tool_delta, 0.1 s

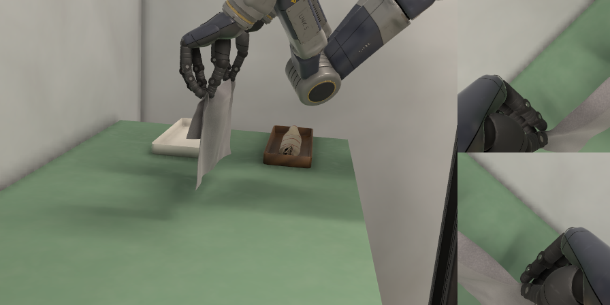R 5 157 1176, -3 100 0, -100 -3 7, 0, tips 15 38 125, 22 50 126, 4 48 126, -12 47 121, -27 49 109. L -35 156 967, -2 100 1, 95 2 -31, 0, tips 15 -36 125, 22 -50 126, 4 -48 126, -12 -47 121, -28 -49 110. Base. Camera 1176, 1 27 96, 100 -5 0

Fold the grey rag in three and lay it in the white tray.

R505500500500499500500t501513496i499493498m500496498r500500500l500501500 L495502502500501500500t500486495i499507498m500504498r500500500l500500500 B500501500
